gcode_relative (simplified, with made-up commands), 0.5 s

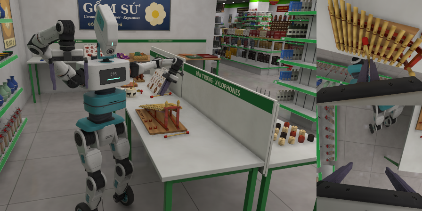R 419 -429 447, 0 0 -100, 50 87 0, 128. L 226 374 222, -24 -36 -90, 97 -17 -19, 6. Base. Camera 1503 -956 739, -67 68 -31, 71 71 2

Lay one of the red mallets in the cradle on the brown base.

T2 G91 G1 X12.0 Y-59.1 Z7.1 A-0.1 B0.6 C-40.2 S0.5
